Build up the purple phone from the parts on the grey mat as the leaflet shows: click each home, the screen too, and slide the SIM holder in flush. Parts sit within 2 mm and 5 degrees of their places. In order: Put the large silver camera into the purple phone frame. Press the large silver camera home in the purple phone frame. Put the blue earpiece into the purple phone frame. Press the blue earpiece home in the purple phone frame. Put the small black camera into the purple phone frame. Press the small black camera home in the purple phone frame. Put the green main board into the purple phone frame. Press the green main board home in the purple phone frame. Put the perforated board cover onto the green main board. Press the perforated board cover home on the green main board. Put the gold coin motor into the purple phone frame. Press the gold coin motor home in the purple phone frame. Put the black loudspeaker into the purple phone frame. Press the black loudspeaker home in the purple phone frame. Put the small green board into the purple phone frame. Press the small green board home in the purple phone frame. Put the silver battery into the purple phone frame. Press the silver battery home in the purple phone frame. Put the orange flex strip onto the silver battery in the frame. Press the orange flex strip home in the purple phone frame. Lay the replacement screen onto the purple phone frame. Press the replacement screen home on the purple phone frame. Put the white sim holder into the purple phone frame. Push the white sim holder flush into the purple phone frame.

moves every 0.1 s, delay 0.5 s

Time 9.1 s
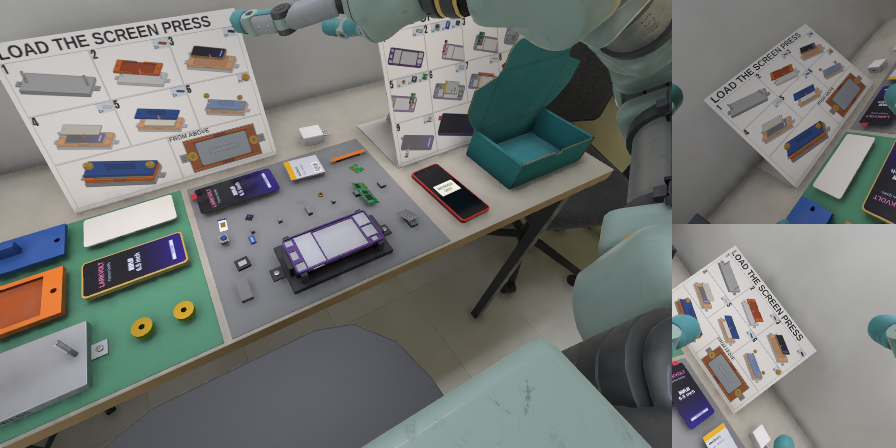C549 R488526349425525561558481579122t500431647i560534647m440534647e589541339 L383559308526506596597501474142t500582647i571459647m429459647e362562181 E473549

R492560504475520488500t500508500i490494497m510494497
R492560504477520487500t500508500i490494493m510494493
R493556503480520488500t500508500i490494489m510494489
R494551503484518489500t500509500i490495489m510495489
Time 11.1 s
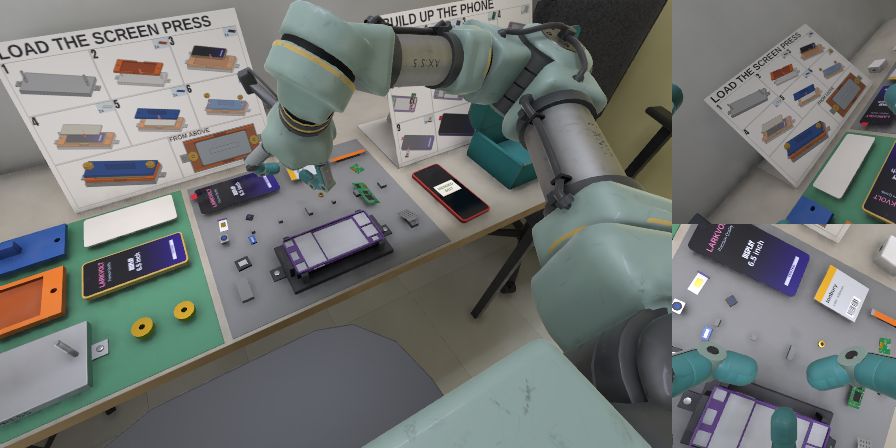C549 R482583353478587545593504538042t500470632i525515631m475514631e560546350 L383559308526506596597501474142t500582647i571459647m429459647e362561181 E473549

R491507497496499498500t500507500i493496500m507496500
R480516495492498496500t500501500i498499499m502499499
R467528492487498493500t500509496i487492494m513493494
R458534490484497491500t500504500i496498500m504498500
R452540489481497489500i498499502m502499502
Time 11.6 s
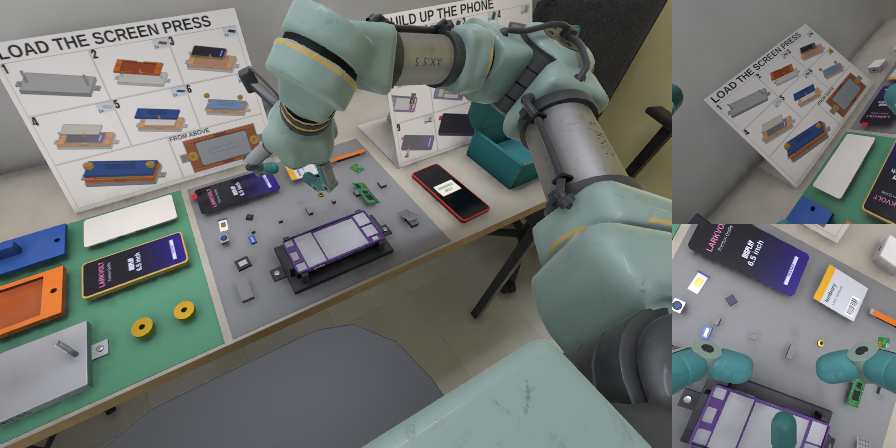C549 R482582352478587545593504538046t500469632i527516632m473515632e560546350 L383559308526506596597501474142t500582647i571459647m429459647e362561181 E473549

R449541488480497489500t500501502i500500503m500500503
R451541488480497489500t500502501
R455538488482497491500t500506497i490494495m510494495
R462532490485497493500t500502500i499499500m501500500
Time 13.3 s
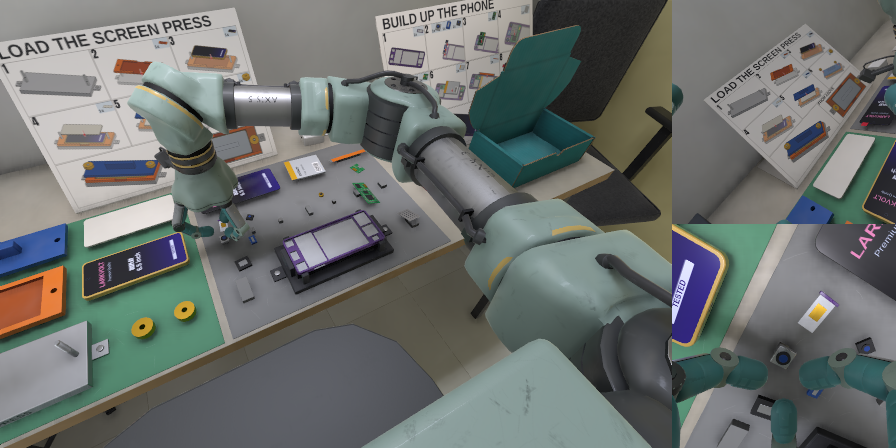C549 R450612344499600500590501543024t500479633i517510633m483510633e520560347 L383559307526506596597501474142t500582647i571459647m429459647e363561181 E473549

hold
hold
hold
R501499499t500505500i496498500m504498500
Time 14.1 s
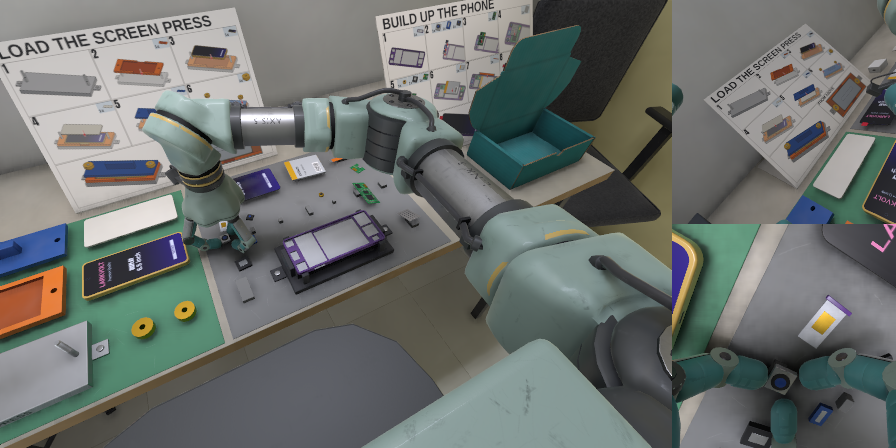C549 R451619344500600500590500543024t500479633i517510633m483510633e521564347 L383559307526506596597501474142t500582647i571459647m429459647e363561181 E473549

Rm505497500
Rm505497499
Rm505497500
Rt500501499i499499499m501499499
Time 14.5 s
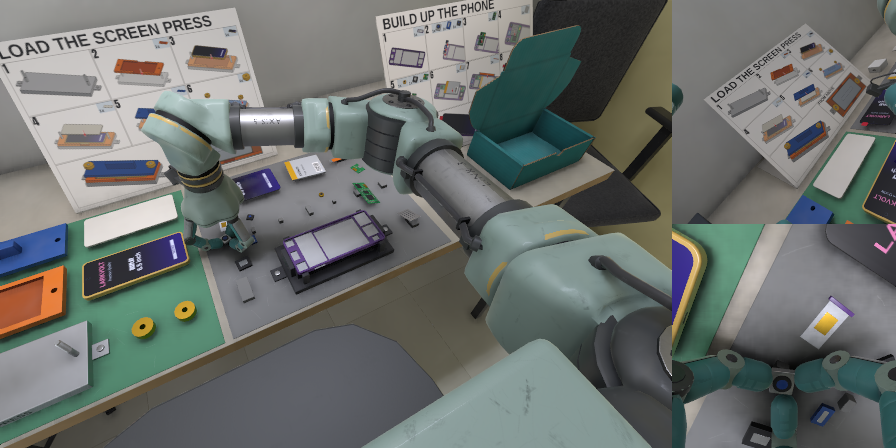C549 R450619344500600500590500543015t500483634i513508633m488507633e521564347 L383559308526506596597501474142t500582647i571459647m429459647e363561181 E473549

Rt500504499i496497498m502499498
Rt500504498i495497497m502499497
Rt500503499i497498498m501499498
Rm501499499
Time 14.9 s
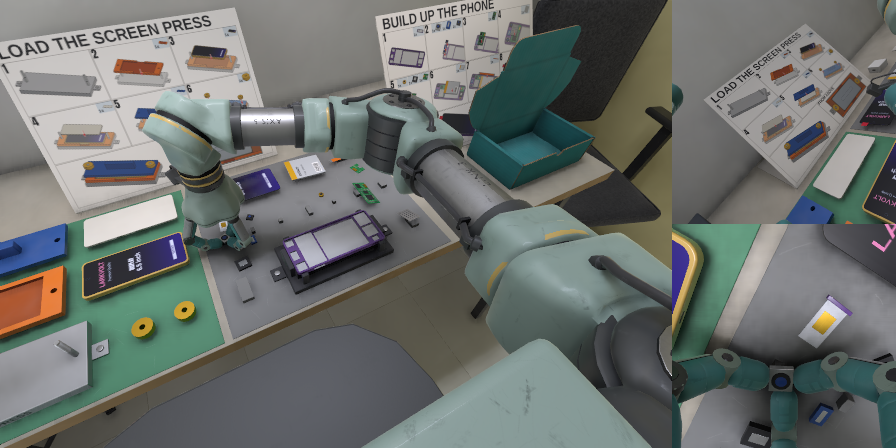C549 R451619344500600500590500543012t500481633i513508633m494504633e521564347 L383559307526506596597501474142t500582647i571459647m429459647e363561181 E473549

Rt500503499i498498499
hold
hold
R505494498m502499499e502503500
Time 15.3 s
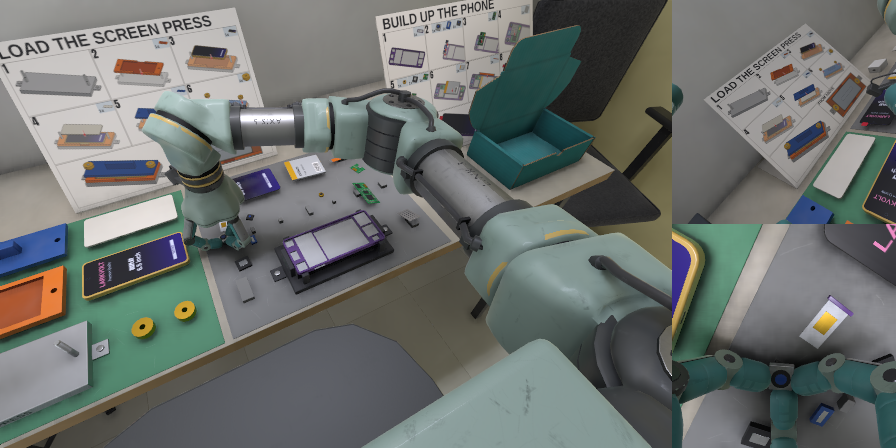C549 R451619344500600500590500543009t500482632i511507632m495503631e521564347 L383559307526506596597501474142t500582647i571459647m429459647e363561181 E473549

R510488496t500503498e507498502
R520483491e515495505
R529480486t500505497i497497498e525492507
R541480479m502499499e534494508
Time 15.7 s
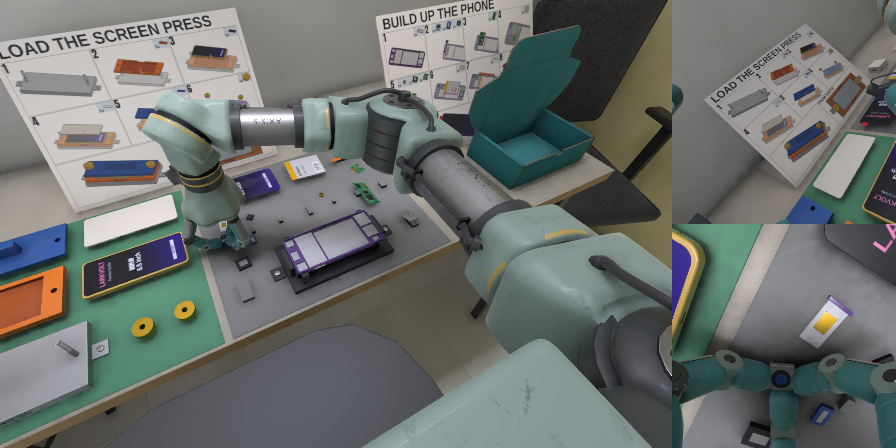C549 R451619344500600500590500543009t500482632i511507632m494503631e521564347 L383559307526506596597501474142t500582647i571459647m429459647e363561181 E473549

R548481475500499500500
R555483472t500504498i496496497m502499499
R557486471500499500500
R554489473
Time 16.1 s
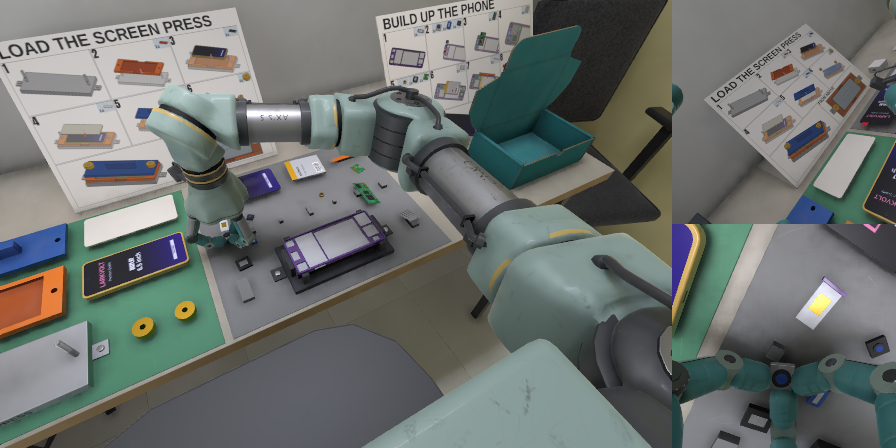C549 R455615342500600500590500543008t500483632i511507632m495503631e525563348 L383559307526506596597501474142t500582647i571459647m429459647e363561181 E473549

R548493476
R539497480
R530500485
R519501490
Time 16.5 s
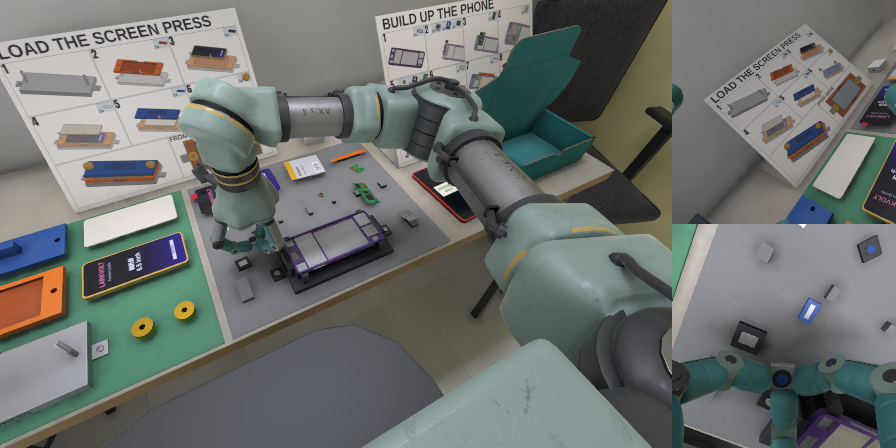C549 R471610333500600501590500544008t500483632i511507632m495503631e539562350 L383559308526506596597501474142t500582647i571459647m429459647e362561181 E473549

hold
hold
hold
hold
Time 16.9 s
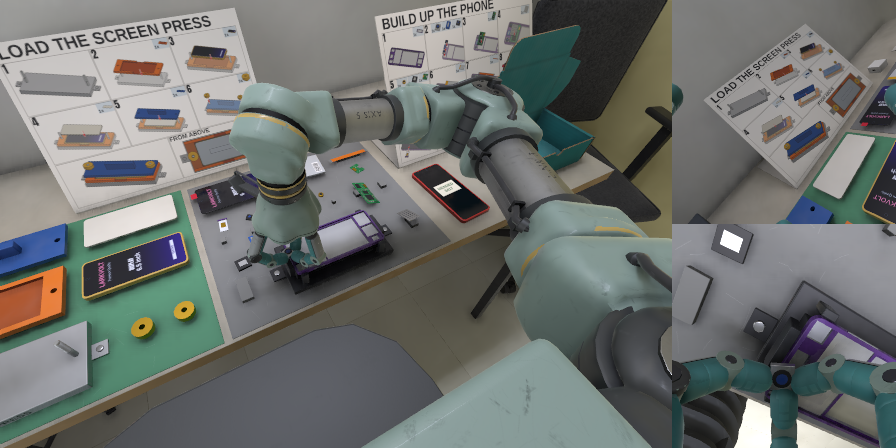C549 R485609326500600501590500544008t500483632i511507632m495503631e549562350 L383559308526506596597501474142t500582647i571459647m429459647e362561181 E473549

R501501499
R501503498
R501505498
R501505498
hold
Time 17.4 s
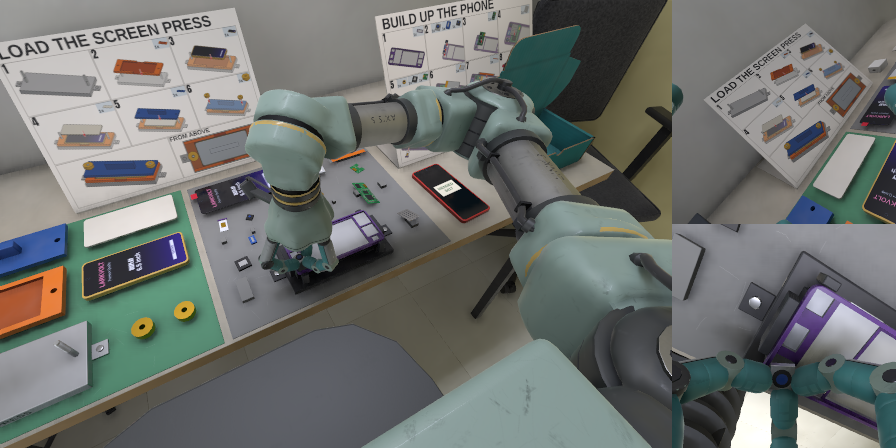C549 R487609325500600500590500544008t500483632i511507632m495503631e551562350 L383559308526506596597501474142t500582647i571459647m429459647e362561181 E473549

hold
hold
hold
R501499500t500502499i498498499m501500500
Rt500500501i499500500m501500500
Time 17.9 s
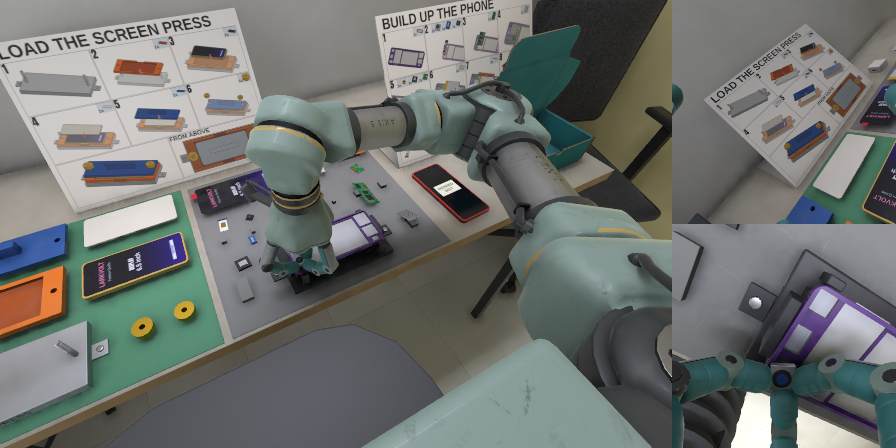C549 R487611325500600500590500544008t500483632i511507632m495503631e551563350 L383559308526506596597501474142t500582647i571459647m429459647e362561181 E473549

Rt500498500i501501500m499501500
Rt500497500i503501500m497501500
Rt500496499i504501499m496502499
Rt500497500
Rt500499500m495503500
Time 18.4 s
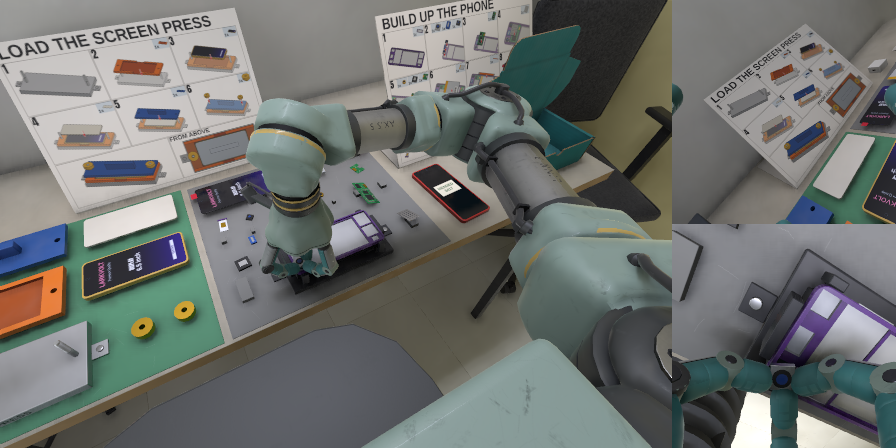C549 R487611325500600500590500544009t500483632i511508633m495503632e551563350 L383559308526506596597501474142t500582647i571459647m429459647e362561181 E473549

Rt500502500m493504501
R501496500t500503500
R500491500m496502501e496498500
R497484502501500501500m498501501
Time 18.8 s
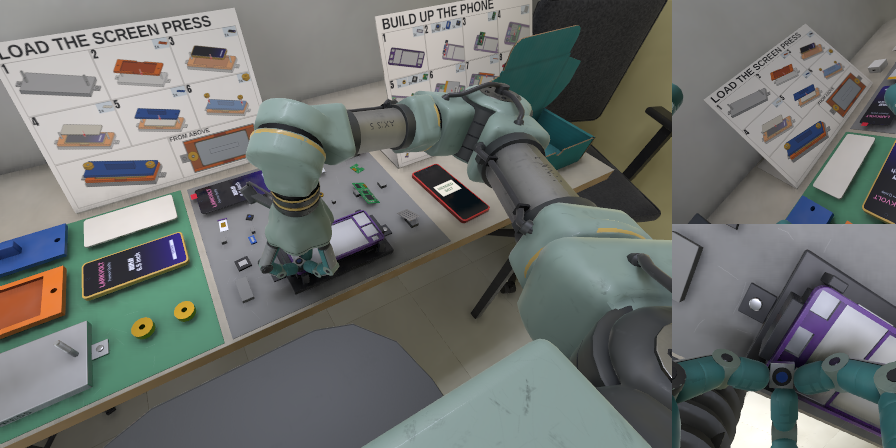C549 R487611325500600500590500544015t500479632i514509632m492505631e551563350 L383559308526506596597501474142t500582647i571459647m429459647e362561181 E473549

R493478505502500504500
R490476507505500508500
R489479508507500512500
R489484507510500515500
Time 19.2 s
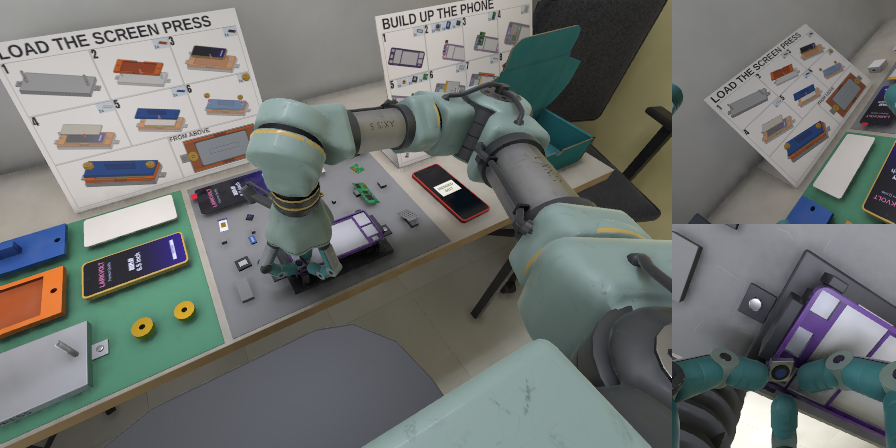C549 R487611325500600500590500544020t500481632i515509632m486508632e551563350 L383559308526506596597501474142t500582647i571459647m429459647e362561181 E473549

R490489507510500516500
R491493506510500515500
R493496505509500514500m499500500
R496498503507500510500
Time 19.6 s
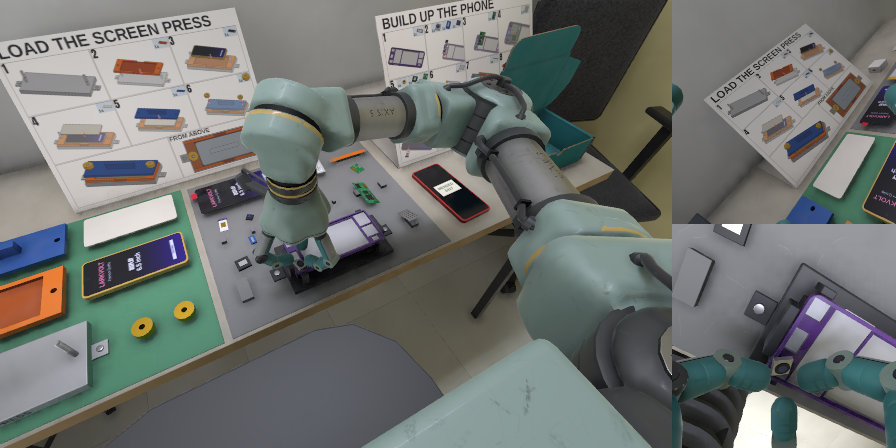C549 R484604327495600503590503544020t500481632i515510632m485509632e551560350 L383559308526506596597501474142t500582647i571459647m429459647e362561181 E473549

hold
R500498501502500503500
hold
hold
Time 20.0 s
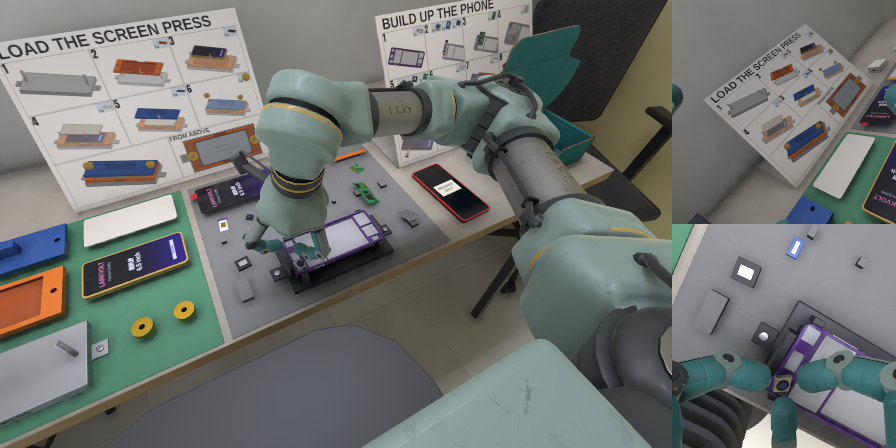C549 R480601329479597514588513545020t500481632i515509632m485509632e554561350 L383559308526506596597501474142t500582647i571459647m429459647e362561181 E473549

R501499499
hold
hold
R501500499
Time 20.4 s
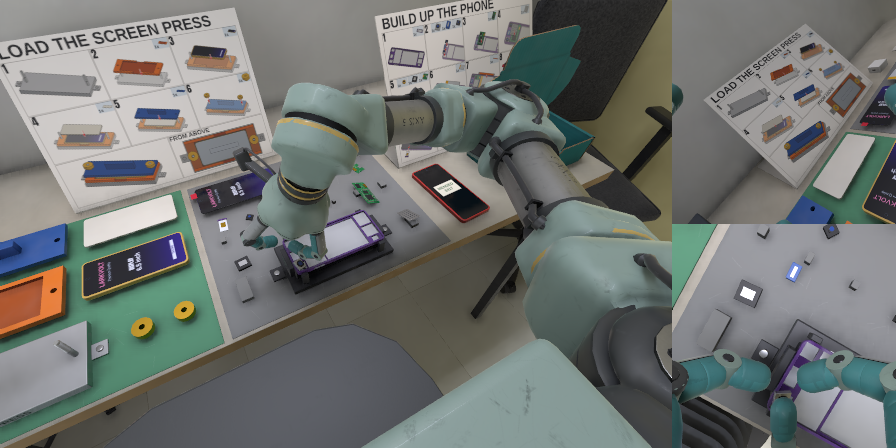C549 R479601330472594519587517546021t500481632i515509632m484509632e556562350 L383559308526506596597501474142t500582647i571459647m429459647e362561181 E473549

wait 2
R501500499t500491500i508504500m493505500
R501501499t500485502i515508504m485509504
R501502499t500483509i521512514m479512514
R502502499t500481514i517510513m483510513
Rt500487511
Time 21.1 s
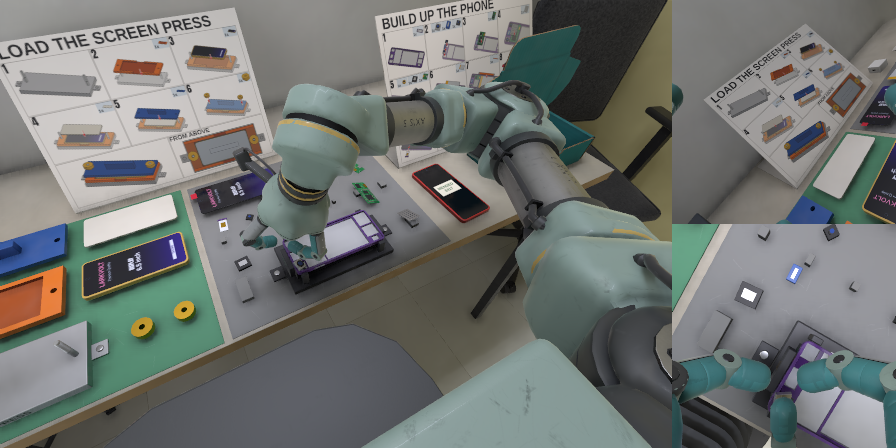C549 R479601330472594519587517546021t500481632i515509632m484509632e556563350 L383559308526506596597501474142t500582647i571459647m429459647e362561181 E473549

R502500500i504502503
hold
hold
hold
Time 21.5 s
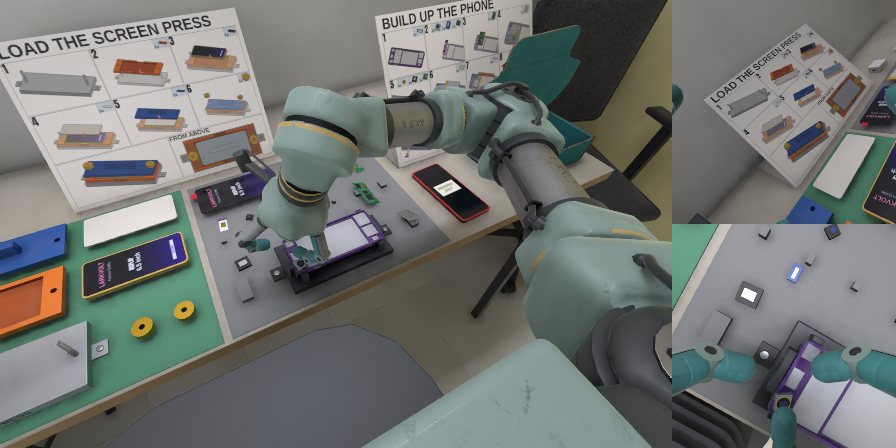C549 R478602330472594519587517546058t500465638i532519642m467519642e556563350 L383559308526506596597501474142t500582647i571459647m429459647e362561181 E473549

hold
R503496497497496496500
R506494495494491492500
R508493492491486488500
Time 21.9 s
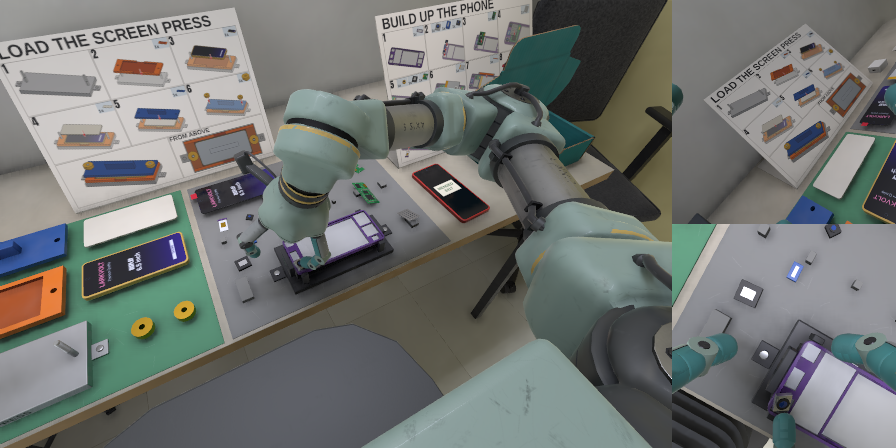C549 R479602330472594519587517546074t500455647i539523647m461523646e556563350 L383559308526506596597501474142t500582647i571459647m429459647e362561181 E473549

R510494490488483485500
R512496488485480483500
R513498488483478483500e487492501
R513499487481478484500
